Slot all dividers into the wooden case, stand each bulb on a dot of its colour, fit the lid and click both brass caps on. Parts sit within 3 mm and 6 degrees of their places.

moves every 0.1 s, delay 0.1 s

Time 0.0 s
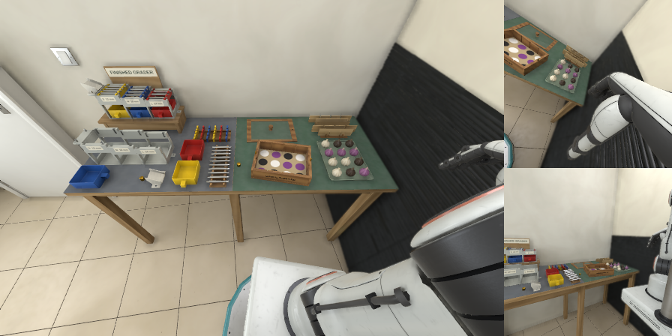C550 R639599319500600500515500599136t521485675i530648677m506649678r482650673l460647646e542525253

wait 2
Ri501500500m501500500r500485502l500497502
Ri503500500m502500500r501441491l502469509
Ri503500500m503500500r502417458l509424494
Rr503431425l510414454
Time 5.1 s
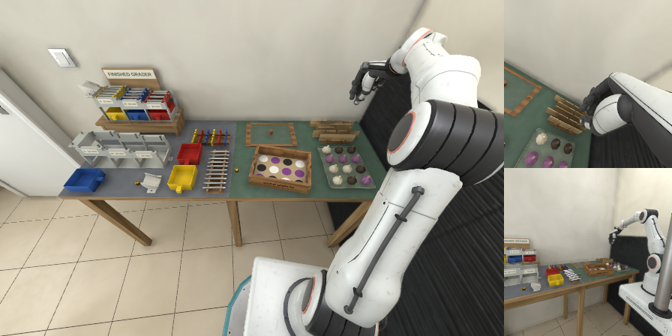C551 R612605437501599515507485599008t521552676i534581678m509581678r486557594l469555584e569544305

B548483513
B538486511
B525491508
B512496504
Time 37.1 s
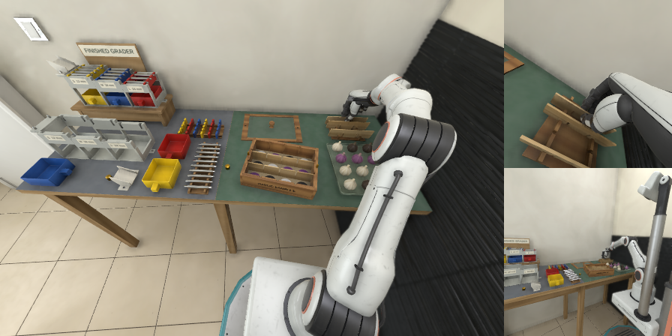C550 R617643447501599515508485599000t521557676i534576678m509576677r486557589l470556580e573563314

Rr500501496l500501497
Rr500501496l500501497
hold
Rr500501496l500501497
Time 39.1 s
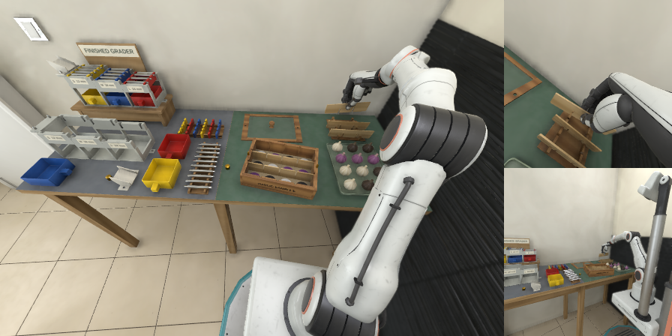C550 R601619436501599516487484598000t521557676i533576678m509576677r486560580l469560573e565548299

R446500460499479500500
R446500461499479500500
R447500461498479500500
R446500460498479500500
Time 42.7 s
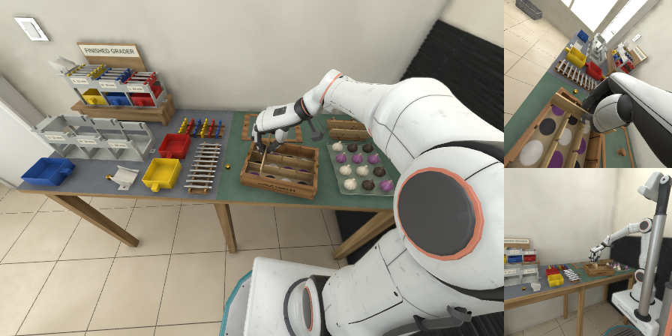C550 R512624373492599511403490523000t521557676i533576678m509576678r486561579l469560572e544533264

R501503505
R501505504
R501507502
R501508500
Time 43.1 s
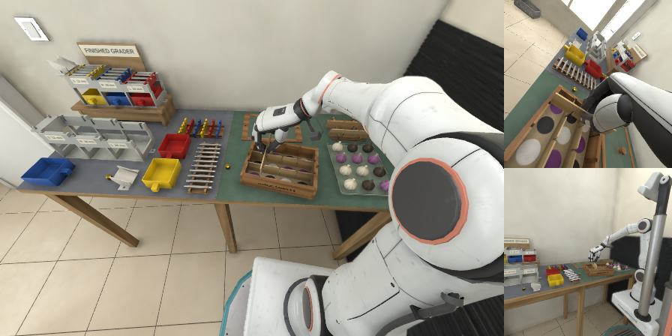C550 R512626375492599511403490524000t521557676i533576678m509576678r486561579l469560572e544533267

R501509499
R501509499
R500506498499500501500
R500503499498500501500
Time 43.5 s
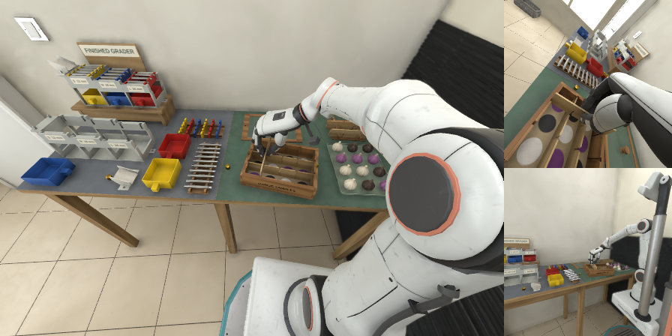C550 R512630374492599510403489524000t521557676i533576678m509576678r486561579l469560572e544533268

R501504501495500501500
R501506502493500502500
R501509502495500502500
R501511500498500501500
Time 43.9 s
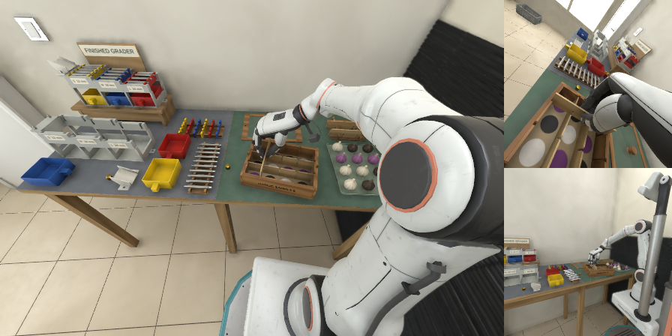C550 R512633375490599503404489525000t521557676i533576678m509576678r486561579l469560572e545534274

R501517499
R500521499
R500519499
R500513499
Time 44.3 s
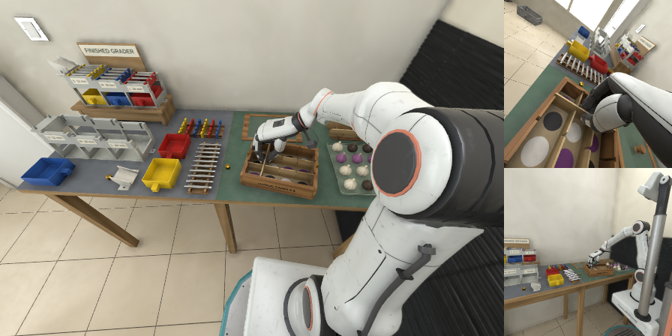C550 R512641375489599502404489525000t521557676i533576678m509576678r486561579l469560572e545535278

R501506499
hold
R500501499
hold
Rt503520493i498490496m499492496
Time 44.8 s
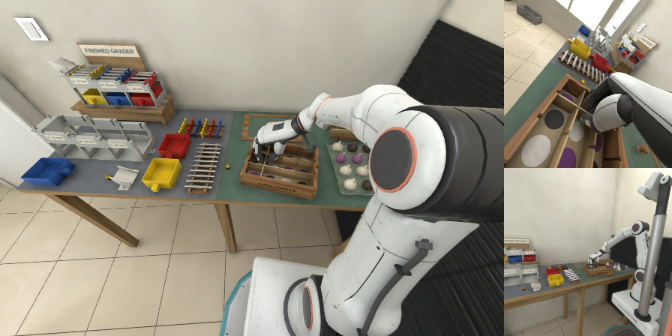C550 R512642375489599502404489525000t521557676i534576678m509577678r486561579l469560572e545535279

Rt501507498i499497499m500497499
Rt500499500i500501500m500501500
Rt500499500i500501500m500501500
Rt500499500i500502500m500502500
Rt500498500i500502500m500502500
Ri500503500m500503500
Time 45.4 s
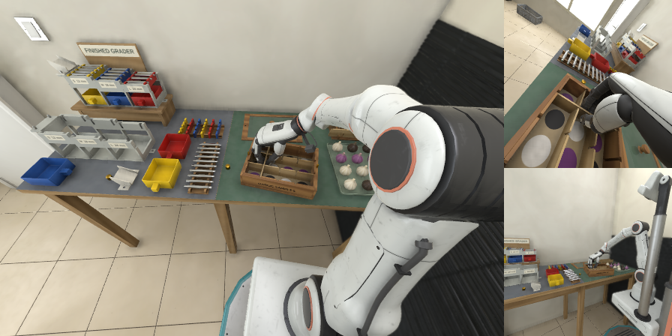C550 R512643375489599502404489525003t521554677i534578678m509579678r486561579l469560572e545535279

Rt500498500
Rr500498503l501498503
Rr500498505l500498504
R501498499r500497510l501497508
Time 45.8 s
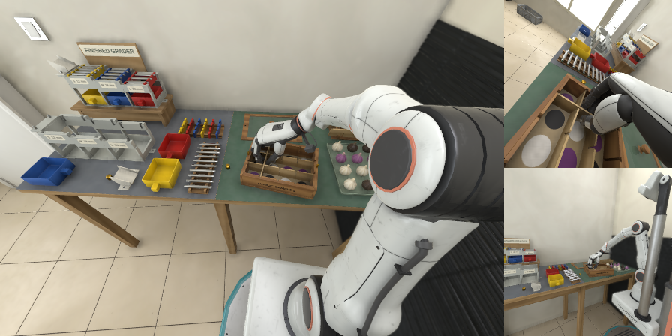C550 R512643375489599502404489525008t521552677i534581678m509581678r486560581l469558574e545536279

R501492500l500499505
R501484500r500500505l500500504
R501472499r500500503l501500502
R503464500500501499500r500500503l501500502
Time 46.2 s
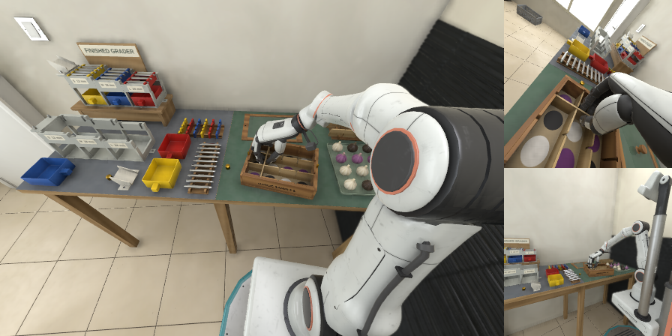C550 R512638375489599502404489525008t521552677i534581678m509581678r486558590l469557581e545535276

R510467505500504500500l501500502
R519479511500507500500r500499502l500500502
R533489520500512500500r500499502
R544497526500517501500l501499501
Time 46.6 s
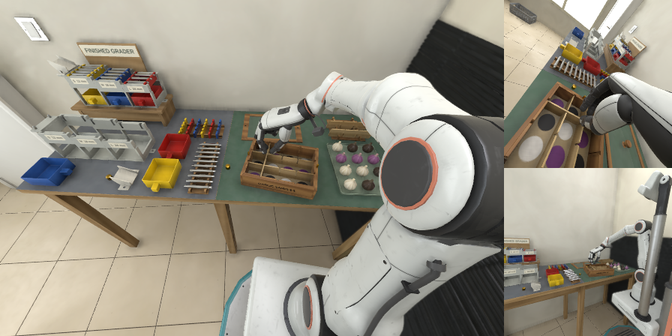C550 R518626379490599504406489532008t521552677i534581678m509581678r486557593l469556583e546534274

R552500531500520501500l501499501
R557500534501522500500
R558500534502522499500
R558500534502522499500
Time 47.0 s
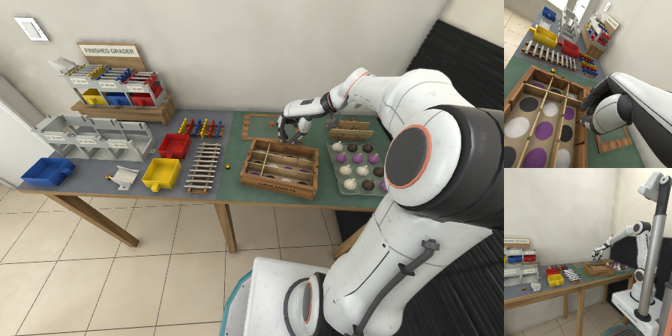C550 R540626393490599506420488559008t521552677i534581678m509581678r486557594l470556584e551536280

R559499535502523499500
R558500535502523499500
R557499535502523499500
R557499535502523499500
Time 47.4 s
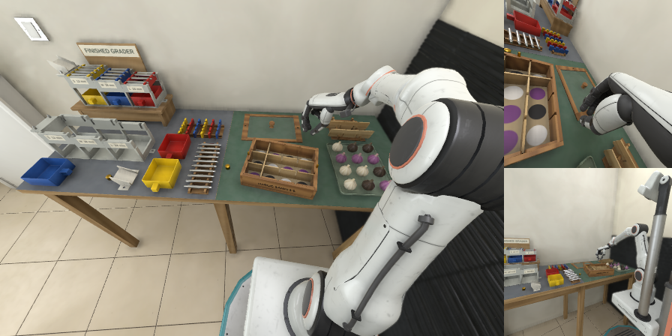C550 R566626409492599509444488582008t521552677i534581678m509581678r486557594l470555584e557540287

R558499535502523499500
R557500535502523498500
R557499535503522498500
R555499534503522498500
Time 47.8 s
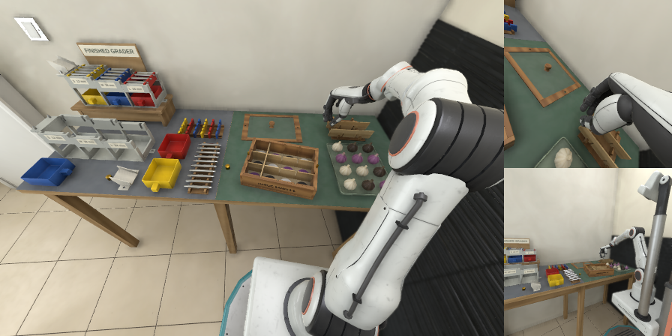C550 R591627425495599511475488596008t521552677i534581678m509581678r486557594l470555584e564546297

R551499532502521498500
R544500528502518498500
R534503521503513498500
R522508514502509498500
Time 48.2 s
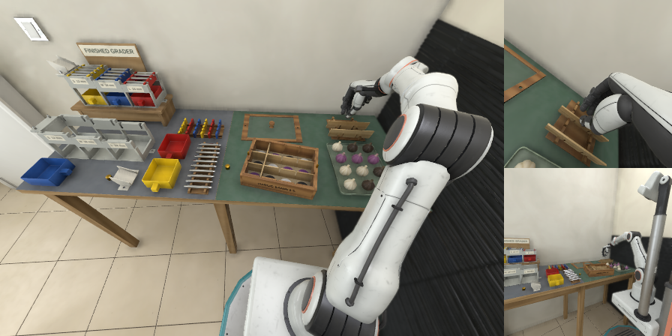C550 R612627438499599513503487599008t521552677i534581678m509581678r486557594l470555584e570555306

R511511507
R502513502501502499500
R500509500
hold
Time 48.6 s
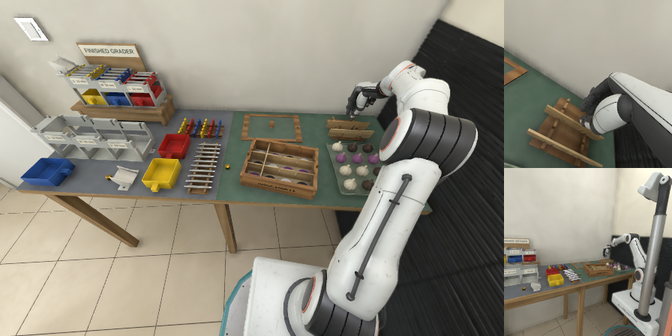C551 R616632441500599514509486599008t521552677i534581678m509581678r486557594l470555584e571557308

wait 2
R499499499
hold
R498499499
hold
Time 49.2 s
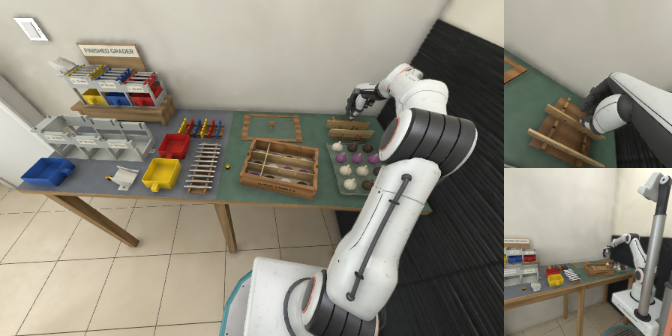C550 R616632441501599514509486599008t521552677i534581678m509581678r486557594l470555584e571556308

hold
hold
R500503495
R500508491
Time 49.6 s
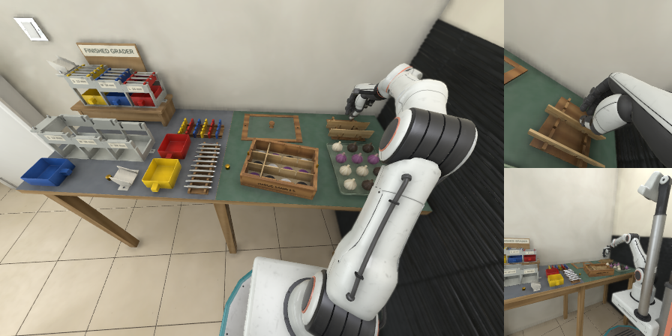C550 R616632441501599514509486599008t521552677i534581678m509581678r486557594l470555584e571556307

R500511491501499500500
R500512494
R500512497
R499511499
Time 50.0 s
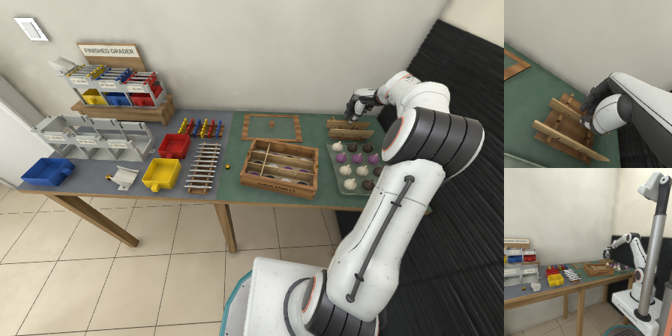C550 R616638438501599515508485599008t521552677i534581678m509581678r486557594l470555584e571555306

R500510501
R500507502
R500504501
hold
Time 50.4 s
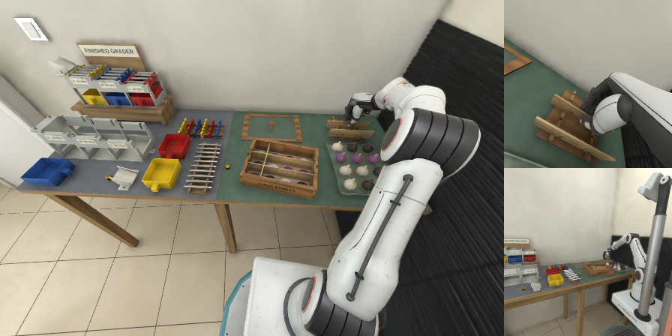C550 R616642439501599515508485599008t521552677i534581678m509581678r486557594l470555584e572557308

hold
Rt500503500i500496500m500496500
Rt500505500i500494500m500494500
Ri500494500m500494500
Rt500501500m500498500
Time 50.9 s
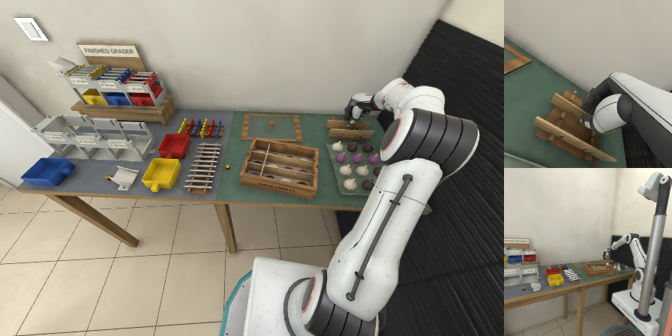C550 R616642439501599515508485599002t521554677i534577679m509578679r486557594l470555584e572556308

Rt501510496i499495497m499496497r500501498l500500499
Rt502521492i498491496m499491495r500500496l501500496
Rt503528488i497488494m499488493r500500496
Rt503526490r500500496l501501496
